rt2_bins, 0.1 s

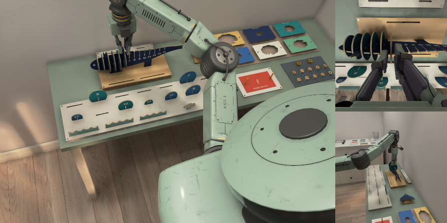R 814 98 133, -1 -1 -100, -1 -100 1, 12. Base. Camera 48 266 971, 47 -24 -85, -31 -94 9

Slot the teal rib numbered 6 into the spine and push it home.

0 128 128 133 128 128 117 219 128 128 128
